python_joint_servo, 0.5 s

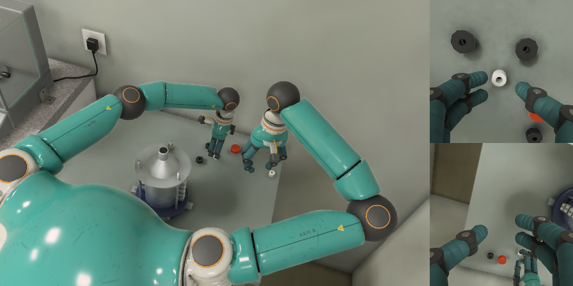R joints 125 89 -66 118 119 -104 -54, 395 -254 263, 0 0 -100, -44 90 0, 30, tips 0 -24 146, 12 23 147, -12 23 147. L joints 124 12 -97 43 -69 79 53, 584 -94 42, 0 0 -100, 100 -1 0, 30, tips 0 25 145, 12 -23 146, -12 -23 147. Torso joints 394. Base. Camera -238 -270 999, 65 15 -74, 35 -93 12
right.servo_j([2.178, 1.556, -1.147, 2.066, 2.078, -1.821, -0.934])
right.gripper.move(0.030)
right.move_thumb(0.000, -0.024, 0.146)
right.move_index(0.012, 0.023, 0.147)
right.move_middle(-0.012, 0.023, 0.147)
left.servo_j([2.163, 0.214, -1.696, 0.750, -1.197, 1.378, 0.929])
left.gripper.move(0.030)
left.move_thumb(0.000, 0.025, 0.145)
left.move_index(0.012, -0.023, 0.146)
left.move_middle(-0.012, -0.023, 0.147)
torso.move(0.394)
base.move(0.000, 0.000, 0.000)

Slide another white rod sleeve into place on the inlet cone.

right.move_thumb(0.000, -0.024, 0.145)
left.servo_j([2.125, 0.192, -1.708, 0.727, -1.213, 1.348, 0.921])
left.move_thumb(0.000, 0.024, 0.146)
